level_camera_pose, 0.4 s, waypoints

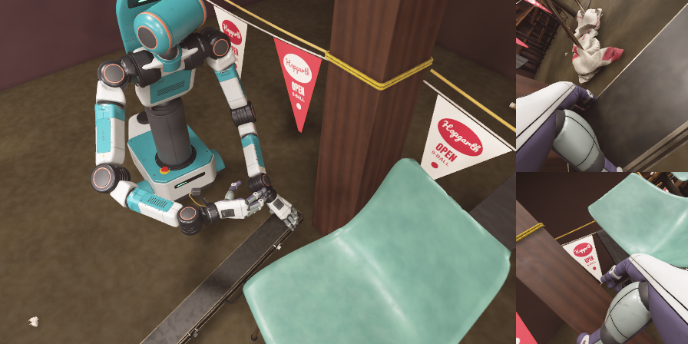R -53 993 893, 50 7 87, 87 -11 -49, 80, tips 15 1 122, 21 95 122, 4 96 123, -12 96 119, -28 94 102. L 65 1436 1100, 17 96 21, -72 -3 70, 93, tips 16 11 122, 21 -109 117, 5 -103 123, -12 -103 119, -28 -96 101. Camera 1583, -2 72 70, 100 3 0
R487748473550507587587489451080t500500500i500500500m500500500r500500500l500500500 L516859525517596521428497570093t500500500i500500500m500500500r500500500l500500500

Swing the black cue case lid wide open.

R487748473550507587587489451079t500499500r500501500l500501500 L525824517531589533431497573087t496465500i499531507m500513501r500509502l500499500
